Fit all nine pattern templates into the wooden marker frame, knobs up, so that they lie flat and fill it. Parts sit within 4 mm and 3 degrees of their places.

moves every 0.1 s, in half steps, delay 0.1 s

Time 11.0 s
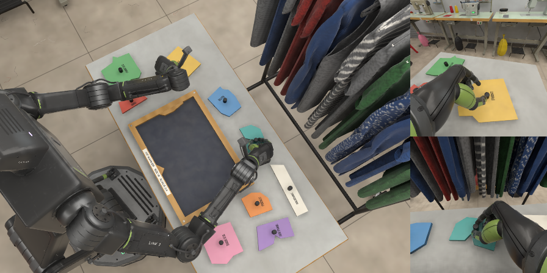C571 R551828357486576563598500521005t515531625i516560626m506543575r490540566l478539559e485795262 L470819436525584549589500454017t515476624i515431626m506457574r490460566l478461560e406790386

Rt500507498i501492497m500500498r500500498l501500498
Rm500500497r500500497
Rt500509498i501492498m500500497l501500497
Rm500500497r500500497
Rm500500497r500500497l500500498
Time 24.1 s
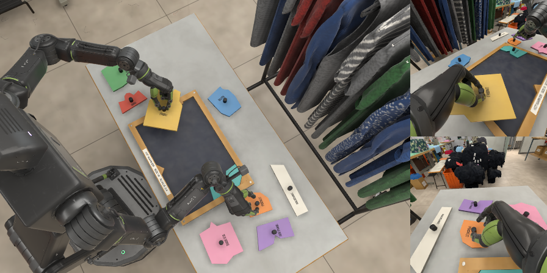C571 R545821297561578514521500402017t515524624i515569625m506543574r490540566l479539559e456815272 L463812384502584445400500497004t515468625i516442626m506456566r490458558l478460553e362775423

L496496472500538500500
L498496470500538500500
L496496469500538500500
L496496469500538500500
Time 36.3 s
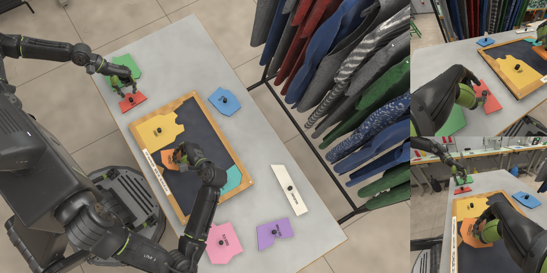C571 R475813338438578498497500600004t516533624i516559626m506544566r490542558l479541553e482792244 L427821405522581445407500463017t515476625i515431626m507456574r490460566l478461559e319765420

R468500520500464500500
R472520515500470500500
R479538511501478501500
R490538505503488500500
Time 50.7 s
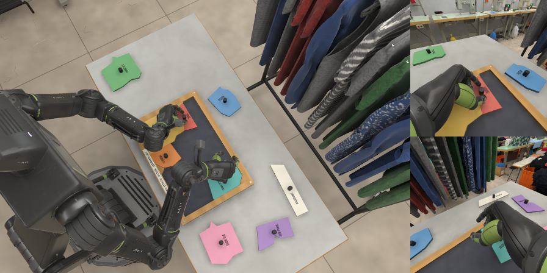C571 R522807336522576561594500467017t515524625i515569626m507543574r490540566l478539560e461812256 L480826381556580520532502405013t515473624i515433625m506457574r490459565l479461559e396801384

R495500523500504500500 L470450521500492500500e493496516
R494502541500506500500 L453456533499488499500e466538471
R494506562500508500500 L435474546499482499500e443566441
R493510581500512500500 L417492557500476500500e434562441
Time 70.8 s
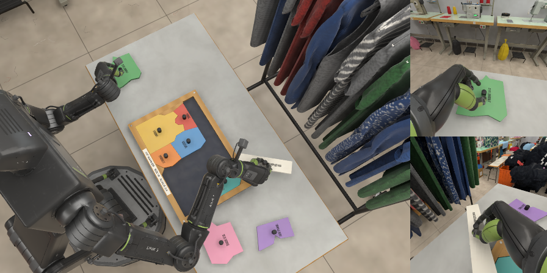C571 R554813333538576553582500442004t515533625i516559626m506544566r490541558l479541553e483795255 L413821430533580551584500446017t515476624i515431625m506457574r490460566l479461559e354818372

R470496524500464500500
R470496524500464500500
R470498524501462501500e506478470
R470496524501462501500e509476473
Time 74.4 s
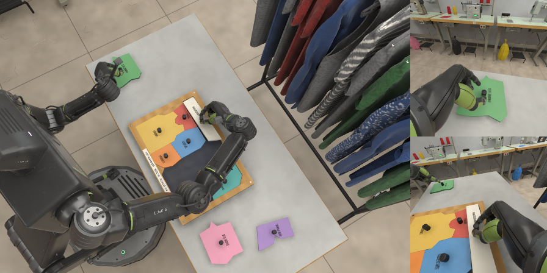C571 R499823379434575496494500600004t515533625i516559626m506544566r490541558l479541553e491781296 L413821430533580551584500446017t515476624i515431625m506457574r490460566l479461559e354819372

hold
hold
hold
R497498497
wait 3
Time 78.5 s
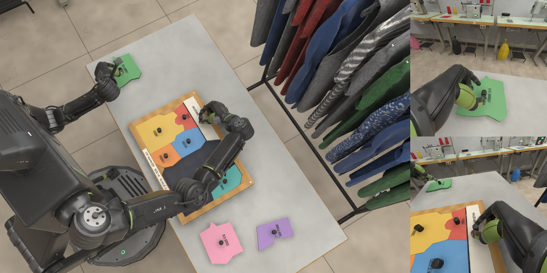C571 R498827382435576499495498600007t516529625i516559626m506544566r490541558l479541553e490782299 L413821430533580551584500446017t515476624i515431625m506457574r490460566l479461559e354819372

Ri500505500m500501504
Rt498497500i500501500m500501504r500500502l500500503
Rt498499500i500501500m500499506r500499506l501499504
Rt498505499i500496499m500499503r500499504l501499502
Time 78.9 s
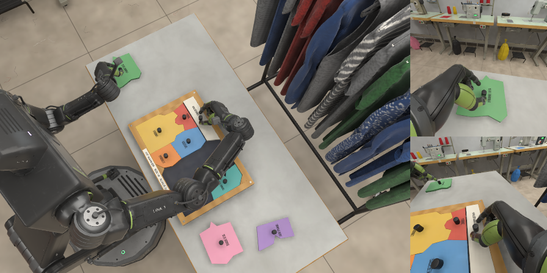C571 R498827382435576498495498600016t517525624i515567625m506545570r490541561l478540557e489782299 L413821430533580551584500446017t515476624i515431625m506457574r490460566l479461559e354819372

Rt499507499i501494499m500499498r500500499l501500499
hold
Rm500500497r500500497l501500497
R497488500t499501500i499500500r500500499l500500499
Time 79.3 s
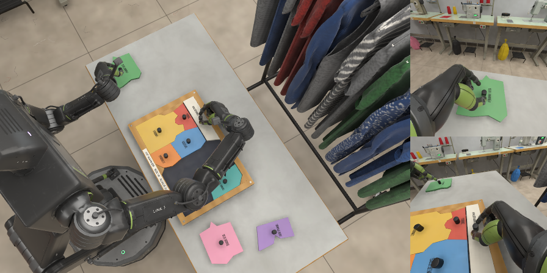C571 R498827382435576498495498600008t517530623i516562624m507543571r490541563l479540557e489782299 L413821430533580551584500446017t515476624i515431625m506457574r490460566l479461559e354819372

R497470500t499498501i499504501m500500502r500500501l500500501
R503452494503506500500t499495501i499507501m500499503r500500502l500500502e517490470
R508440483501516501500t499495501i499507501m500499503r500499503
R512452470500524500500t500496500m500500502r500500502l500500502
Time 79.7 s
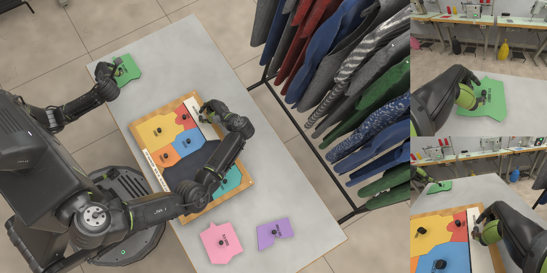C571 R499822381435576500497498600011t515528624i515565625m507543572r490541563l479539557e491781295 L413821431533580551584500446017t515476624i515431625m506457574r490460566l479461559e354818372

R517474461500532500500t500498500r500500502
R517492458499536501500m500501501
R517498458500538500500
R517498458500538500500
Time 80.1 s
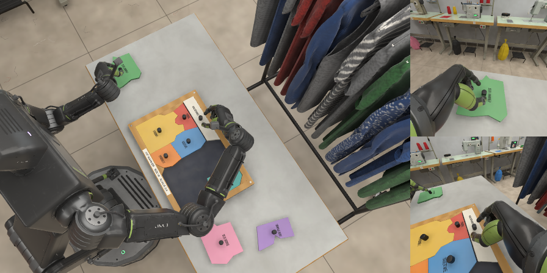C571 R503816374437576514520498598017t515524624i515569625m507543574r490540565l479539559e494783277 L413821430533580551584500446017t515476624i515431625m506457574r490460566l479461559e354818372

R517498458500536500500
R518500460500536500500
R518500460500538500500
R516498460500538500500
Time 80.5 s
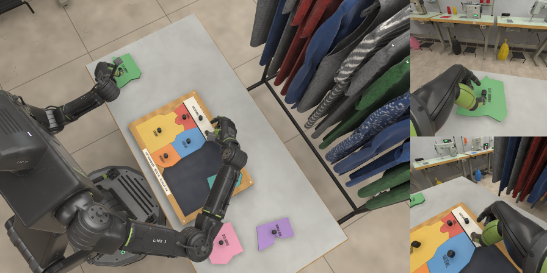C571 R507816366444577532547498588017t515524624i515569626m507543574r490540566l479539559e493783260 L413821430533580551584500446017t515476624i515431625m506457574r490460566l479461559e354818372

R516498460500538500500
R517498461499536501500
R517498461499536501500
R514498461500538500500
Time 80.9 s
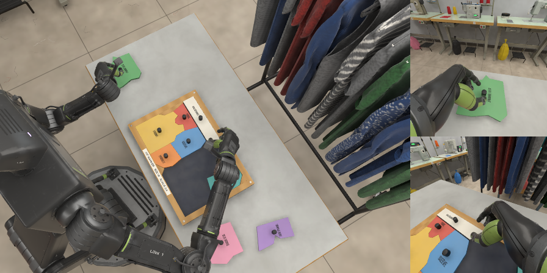C571 R512816358455577546570498571017t515524624i515569626m507543574r490540566l479539559e491780246 L413821430533580551584500446017t515476624i515431625m506457574r490460566l479461559e354818372

R514498461500538500500
R514498461500536500500
R516498463500536500500
R516498463500538500500
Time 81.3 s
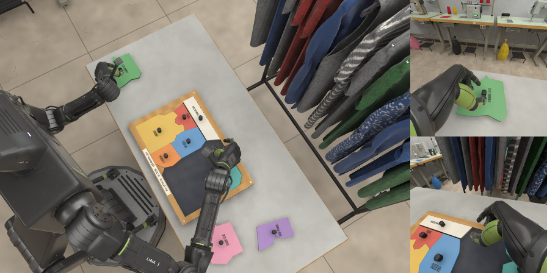C571 R517816349470576557587498548017t515524624i515569626m507543574r490540566l479539559e488779236 L413821430533580551584500446017t515476624i515431625m506457574r490460566l479461559e354818372

R516498463500538500500
R516498463500538500500
R516498463499538501500
R514498464499538501500e483516492
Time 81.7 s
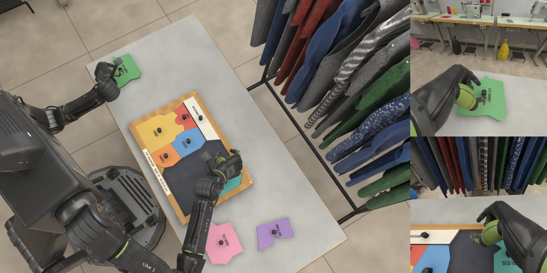C571 R521815341488576564598498521017t515524624i515569626m507543574r490540566l479539559e482782231 L413821430533580551584500446017t515476624i515431625m506457574r490460566l479461559e354818372

R514498464499538499500e484516496
R516498465499538499500
R516500465500538500500
R514500464500538500500
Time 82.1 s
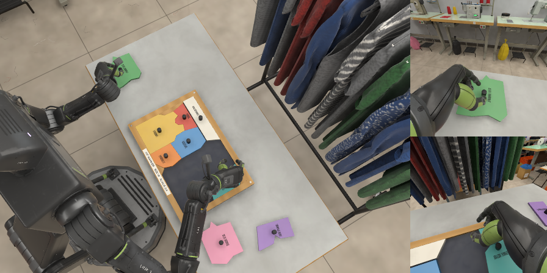C571 R526815333506576564600498492017t515524624i515569626m507543574r490540566l479539559e478786230 L413821430533580551584500446017t515476624i515431625m506457574r490460566l479461559e354818372

R516498465500536500500
R514498467499536501500
R514498467497538500500
R514498467499538499500e495520520
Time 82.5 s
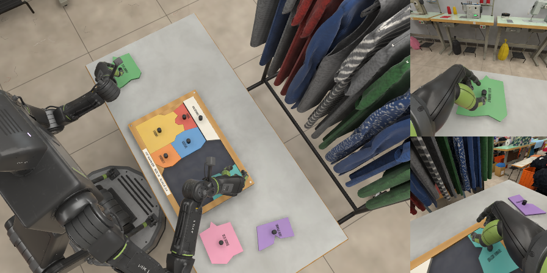C571 R531815325524576560594499465017t515524624i515569626m507543574r490540566l479539559e475791232 L413821430533580551584500446017t515476624i515431625m506457574r490460566l479461559e354818372

R517498467500538500500
R517498467500538500500
R517498467500538500500
R517498467500536500500
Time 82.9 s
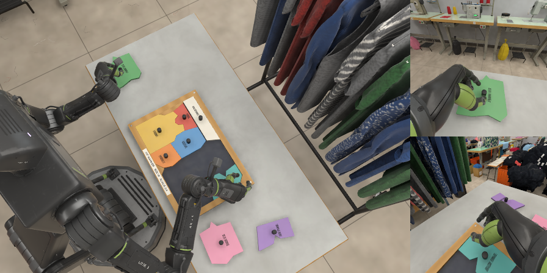C571 R535815317540576551579499439017t515524624i515569626m507543574r490540566l479539559e473796237 L413821430533580551584500446017t515476624i515431625m506457574r490460566l479461559e354818372

R516498465497536500500
R517496467499538499500
R517498467500538500500e507510531
R517498467500538500500e508506529
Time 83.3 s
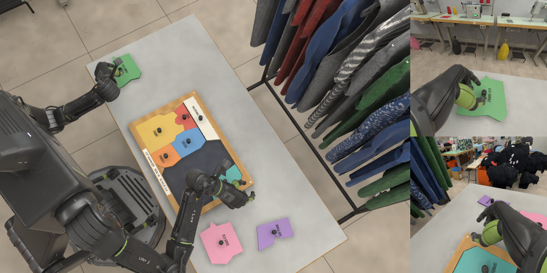C571 R540815308553576537559499419017t515524624i515569626m507543574r490540566l479539559e473800243 L413821430533580551584500446017t515476624i515431625m506457574r490460566l479461559e354818372

R516498468500538500500e508506532
R519496468500538500500
R519498468500538500500
R519496465500538500500
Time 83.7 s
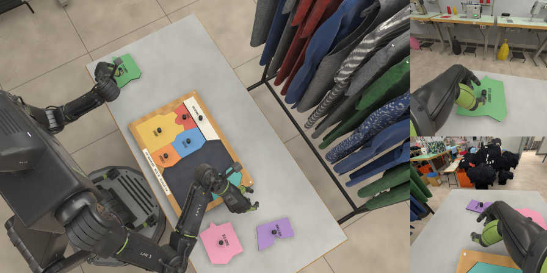C571 R545815301561577521533500406017t515524624i515569626m507543574r490540566l479539559e475801250 L413821430533580551584500446017t515476624i515431625m506457574r490460566l479461559e354818372

R517496467500536500500
R520496467500536500500e495516553
R522496468500538500500e483528574
R519498468499538499500e484522578
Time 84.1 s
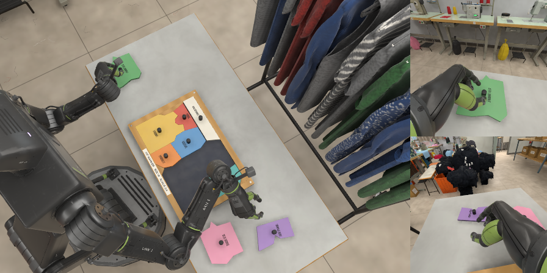C571 R550815292564577504506500400017t515524624i515569626m507543574r490540566l479539559e475803258 L413821430533580551584500446017t515476624i515431625m506457574r490460566l479461559e354818372

R517498467499538499500e495510570
R519496465500538500500e505498562
R521496465500538500500e513488556
R520498467499536499500e519480550
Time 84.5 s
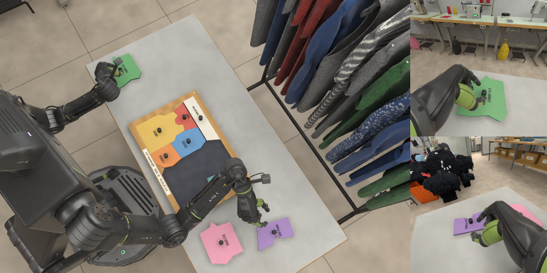C571 R554815284562577485476500403017t515524624i515569626m507543574r490540566l479539559e474806274 L413821430533580551584500446017t515476624i515431625m506457574r490460566l479461559e354819372

R519500468499536499500e524474542
R517508473500532500500e523474537
R512520478500524500500e512482534
R505524488500514500500e502492527
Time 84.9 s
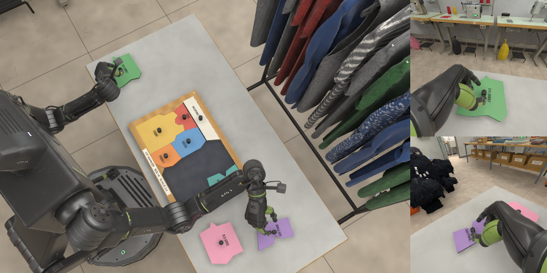C571 R559817277556577469452500413017t515524624i515569626m507543574r490540566l479539559e479800284 L413821430533580551584500446017t515476624i515431625m506457574r490460566l479461559e354818372

R501518496e496498519
R499510499e496502510
Re497500503
hold
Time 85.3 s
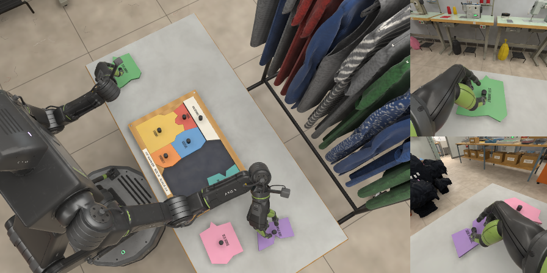C571 R560821275553577466446500416017t515524624i515569626m507543574r490540566l479539559e478800288 L413821430533580551584500446017t515476624i515431625m506457574r490460566l479461559e354819372

hold
hold
R498508496
R500518494e495502509
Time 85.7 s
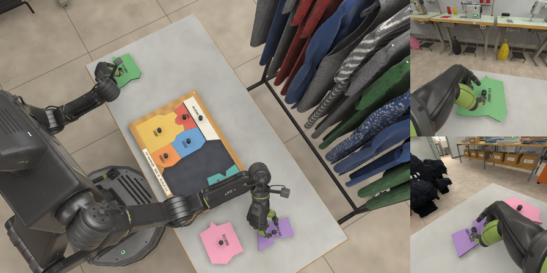C571 R560822275554577466446500416017t515524624i515569626m507543574r490540566l479539559e478800288 L413821430533580551584500446017t515476624i515431625m506457574r490460566l479461559e354818372

R504524493e495500517
R505522494e496498519
R504516496e499498516
R504508496e500496511
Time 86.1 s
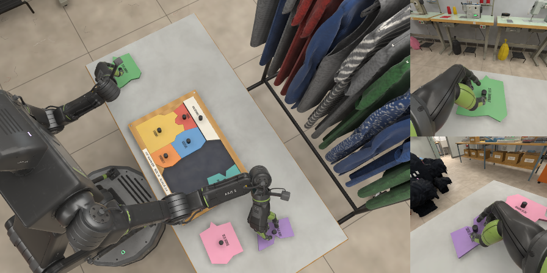C571 R561827274553577466446500416017t515524624i515569626m507543574r490540566l479539559e477800290 L413821430533580551584500446017t515476624i515431625m506457574r490460566l479461559e354818372

R501504499
hold
hold
Rt500505500i500494500
hold
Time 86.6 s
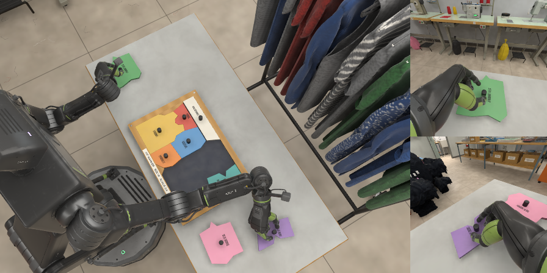C571 R562828273553577466446500416017t515524624i515569626m507543574r490540566l479539559e477799292 L413821430533580551584500446017t515476624i515431625m506457574r490460566l479461559e354818372

Rt500505500i500494500
Rt500504500i501494500
Rt500504500i501494500
Rt500504500i501494500
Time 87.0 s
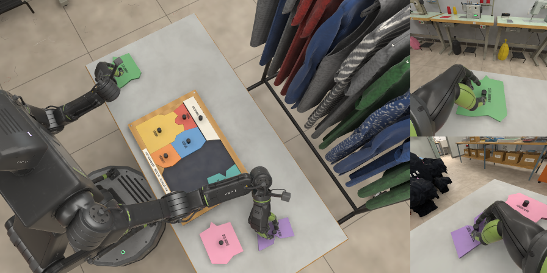C571 R562828273553577466446500416008t515530624i515562626m507543574r490540566l479539559e477799292 L413821430533580551584500446017t515476624i515431625m506457574r490460566l479461559e354818372

Rt500502500
Rt500503499i500495498
Rt501506498i501493497m500500497r500500497l500500497
hold
Rt500508498i501493498m500500497r500500497
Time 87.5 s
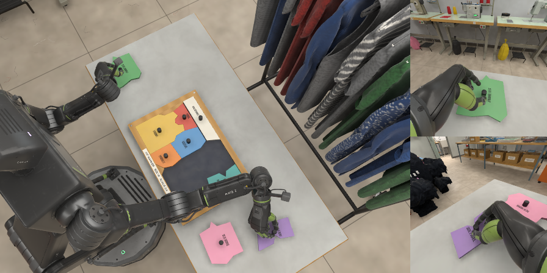C571 R562828273553577466446500416005t515531624i516558625m507544573r490540565l479539559e477799292 L413821430533580551584500446017t515476624i515431625m506457574r490460566l479461559e354818372

Rm500500497r500500497l501501498
Rm500500497l501501498
Rt501507498m500500497r500501497l500501498
hold
R497488500m500500497l500501498
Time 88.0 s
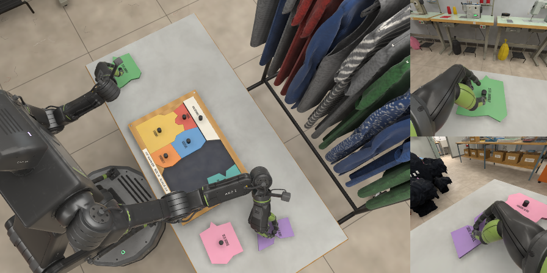C571 R562828273553577466446500416004t515532624i516558626m507544568r490540560l479540555e477799292 L413821430533580551584500446017t515476624i515431625m506457574r490460566l479461559e354818372

R497476500r499501499
R497456500
R494434500500498497500
R489430503500488497500
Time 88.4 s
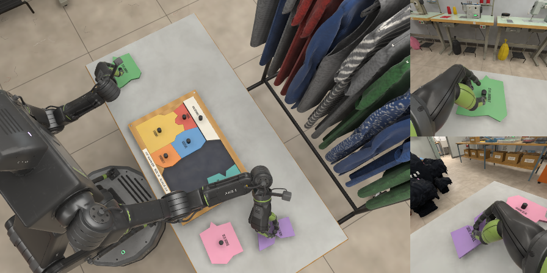C571 R562824273553577466446500416004t515532624i516558626m507544566r490542559l479541553e477799292 L413821430533580551584500446017t515476624i515431625m506457574r490460566l479461559e354818372

R478446506500474500500
R471468508499466501500
R471486508500464500500
R471494508500462500500
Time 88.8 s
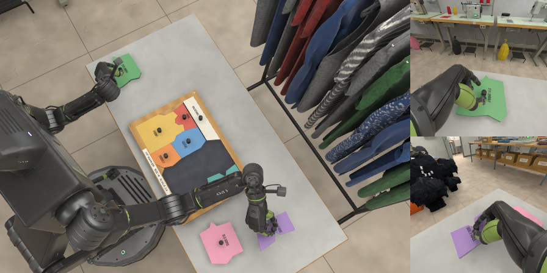C571 R558812275559577476462500408004t515532624i516558626m507544566r490542558l478541553e472804289 L413821430533580551584500446017t515476624i515431625m506457574r490460566l479461559e354818372

R471498508500462500500
R473498508499464499500e458530460
R473498508499464499500
R471498508500462500500
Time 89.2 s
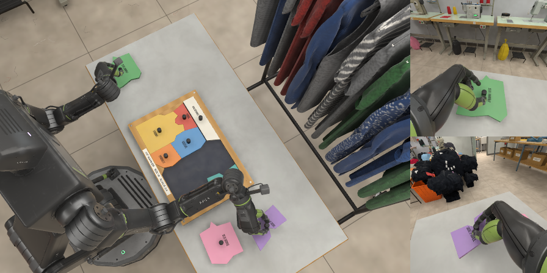C571 R552812277563577493489500401004t515532624i516558626m507544566r490542558l478541553e462812281 L413821430533580551584500446017t515476624i515431625m506457574r490460566l479461559e354818372

R472498509500462500500
R473496508500464500500
R472496507500464500500
R472498507501464499500e464510450
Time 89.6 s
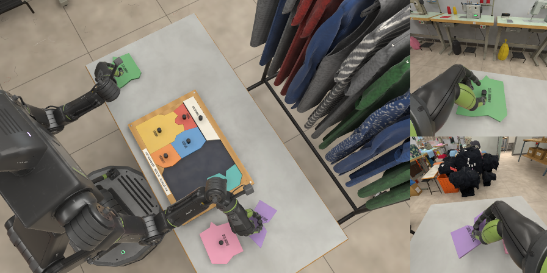C571 R547812280563577511518499402004t515532624i516558626m507544566r490542558l478541553e453817273 L413821430533580551584500446017t515476624i515431625m506457574r490460566l479461559e354818372

R473498508500462500500e467506447
R473496508500462500500e468504449
R475496507500464500500e470500450
R473498508500462500500e470498447
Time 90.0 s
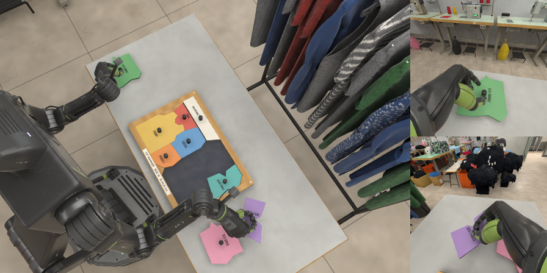C571 R541812282557577528545499411004t515532624i516558626m507544566r490542558l478541553e445818262 L413821430533580551584500446017t515476624i515431625m506457574r490460566l479461559e354818372

R475498509500462500500e471494446
R475498509501464501500e476492447
R475498509503462500500e477488446
R476498508501462499500e478486444
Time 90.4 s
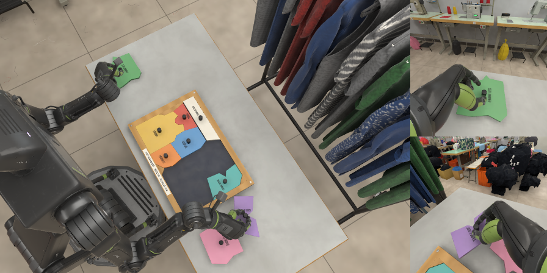C571 R535812285546577543568500427004t515532624i516558626m507544566r490542558l478541553e439817250 L413821430533580551584500446017t515476624i515431625m506457574r490460566l479461559e354818372

R476496508500462500500
R475496509500464500500
R476498511500464500500
R476498511500462500500
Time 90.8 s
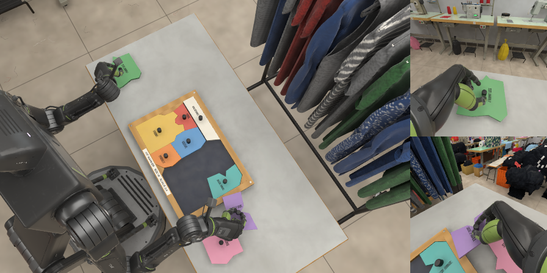C571 R529812287532577555586500450004t515532624i516558626m507544566r490542558l478541553e435813238 L413821430533580551584500446017t515476624i515431625m506457574r490460566l479461559e354818372

R476498511500462500500
R476498511500464500500
R476496511500464500500
R476496511501462501500e507462449
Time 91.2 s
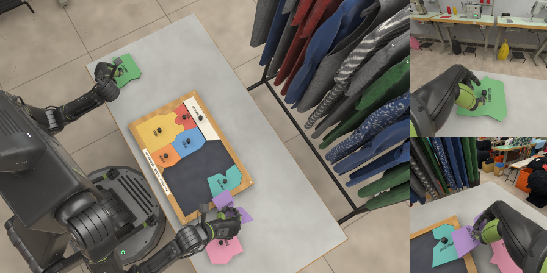C571 R524812290515578561597500476004t515532624i516558626m507544566r490542558l478541553e434808227 L413821430533580551584500446017t515476624i515431625m506457574r490460566l479461559e354818372

R478498512503462500500e510460452
R476498514501464499500e511464461
R476498514500462500500e516468468
R476496514500462500500e520468472
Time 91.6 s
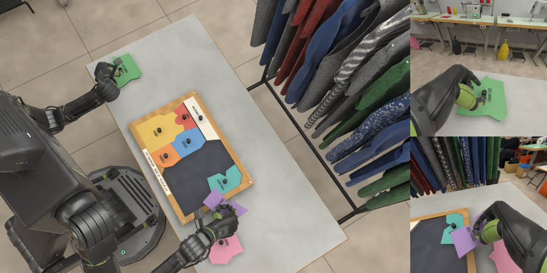C571 R518812293498577563600499504004t515532624i516558626m507544566r490542558l478541553e436800218 L413821430533580551584500446017t515476624i515431625m506457574r490460566l479461559e354818372

R476498514500464500500
R476498514500464500500
R476498514500462500500
R478496515500462500500
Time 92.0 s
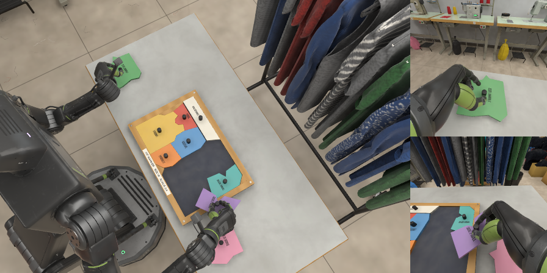C571 R512812295480577560595500533004t515532624i516558626m507544566r490542558l478541553e441793212 L413821430533580551584500446017t515476624i515431625m506457574r490460566l479461559e354818372

R477496516500462500500
R477496516500462500500
R475498515500462500500
R475498515500464500500
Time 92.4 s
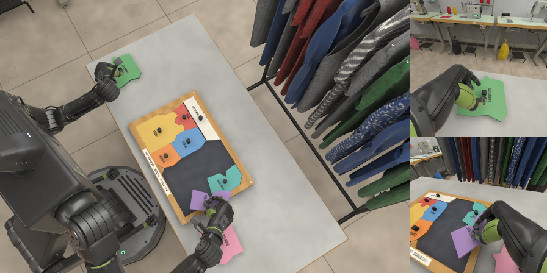C571 R507812298463578551581500559004t515532624i516558626m507544566r490542558l478541553e448789211 L413821430533580551584500446017t515476624i515431625m506457574r490460566l479461559e354818372

R475498515500464500500
R477498516500462500500
R477498516499462501500
R475496515499464501500
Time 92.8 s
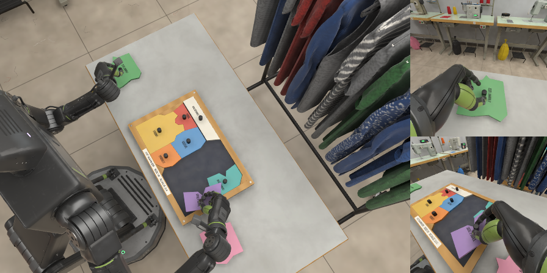C571 R501812301450578539561500579004t515532624i516558626m507544566r490542558l478541553e456787213 L413821430533580551584500446017t515476624i515431625m506457574r490460566l479461559e354818372

R475496515500464500500
R478510515500468500500
R482532511500474500500
R488540508500484500500
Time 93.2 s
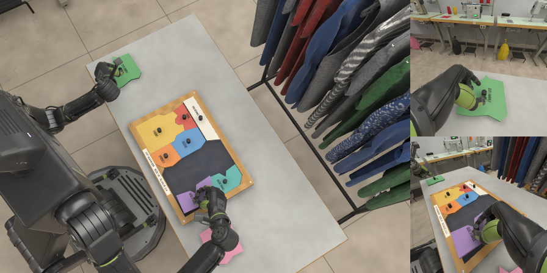C571 R496813303441578524538500593004t515532624i516558626m507544566r490542558l478541553e464785216 L413821430533580551584500446017t515476624i515431625m506457574r490460566l479461559e354818372

R494534503
R497522500
R499510501
R499502501
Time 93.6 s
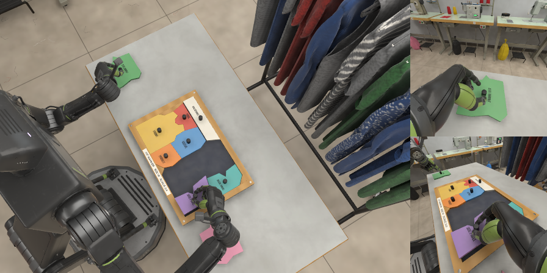C571 R494821304440577519531500595004t515532624i516558626m507544566r490542558l478541553e464788219 L413821430533580551584500446017t515476624i515431625m506457574r490460566l479461559e354818372

hold
hold
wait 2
R497498503
hold
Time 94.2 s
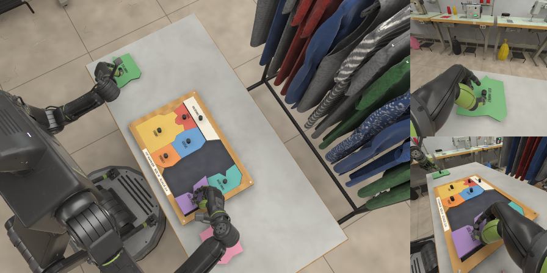C571 R494822304440578519531500595004t515532624i516558626m507544566r490542558l478541553e464788219 L413821430533580551584500446017t515476624i515431625m506457574r490460566l479461559e354818372

hold
hold
R497500503501500499500
R496502504
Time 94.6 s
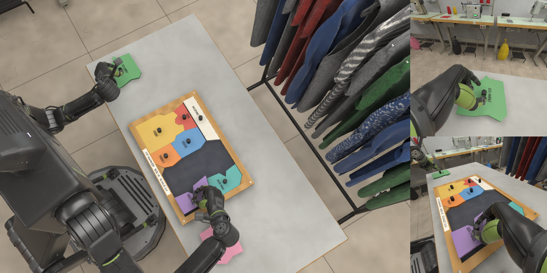C571 R494822304440578519531500595004t515532624i516558626m507544566r490542558l478541553e464788219 L413821430533580551584500446017t515476624i515431625m506457574r490460566l479461559e354818372

R497502503501500499500
R499500501
R499500501
R499500501
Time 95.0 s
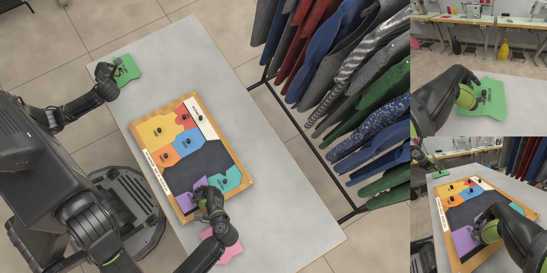C571 R494823305441578520531499595004t515532624i516558626m507544566r490542558l478541553e464789219 L413821430533580551584500446017t515476624i515431625m506457574r490460566l479461559e354818372

hold
R497498500
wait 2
R500498500
hold
